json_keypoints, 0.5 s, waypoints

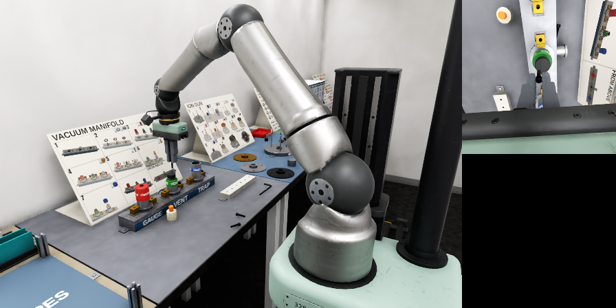R -136 -568 161, 0 0 -100, 0 -100 0, 8. Base. Camera 582 109 494, -81 -50 -31, -53 85 -1
{"arm": {"points": [-135.5, -567.6, 281.3, -135.8, -553.5, 161.3, -135.8, -581.9, 161.4]}, "base": [0.0, 0.0, 0.000]}

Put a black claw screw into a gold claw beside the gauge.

{"arm": {"points": [-43.1, -574.7, 243.0, -43.1, -564.4, 123.0, -43.0, -584.8, 123.0]}, "base": [-0.1, 0.0, 0.000]}
